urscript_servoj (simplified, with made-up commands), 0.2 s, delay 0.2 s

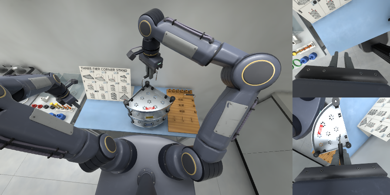R joints -11 39 53 73 -40 100 -70, 414 19 427, 0 -1 -100, 74 67 0, 11. L joints 30 7 -12 107 -17 53 -64, 309 476 231, 0 0 -100, -50 -86 0, 20. Torso joints 523. Base. Camera 43 7 784, 55 4 -84, 8 -100 0
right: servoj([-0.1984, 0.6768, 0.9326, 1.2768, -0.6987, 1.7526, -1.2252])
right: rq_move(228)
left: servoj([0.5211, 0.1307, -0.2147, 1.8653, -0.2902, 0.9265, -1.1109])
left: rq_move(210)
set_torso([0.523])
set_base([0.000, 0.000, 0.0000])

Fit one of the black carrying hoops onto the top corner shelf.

right: servoj([-0.3372, 0.7740, 0.9779, 1.2781, -0.7310, 1.7393, -1.2490])
right: rq_move(255)
left: servoj([0.5207, 0.1312, -0.2144, 1.8659, -0.2902, 0.9261, -1.1100])
set_base([0.000, 0.000, -0.0001])
